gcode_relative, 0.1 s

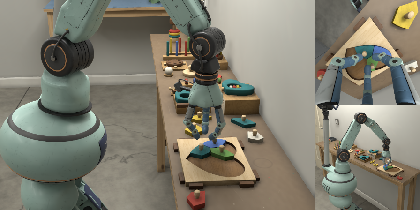R 355 -215 69, 0 0 -100, 96 29 0, 27, tips 0 -22 146, 19 11 147, -18 11 146. Base. Camera 163 -1259 613, 6 92 -40, 100 -7 -1

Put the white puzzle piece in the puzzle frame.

G91 G1 X12.5 Y5.8 Z4.7 A0.0 B0.0 C9.4 S27.2
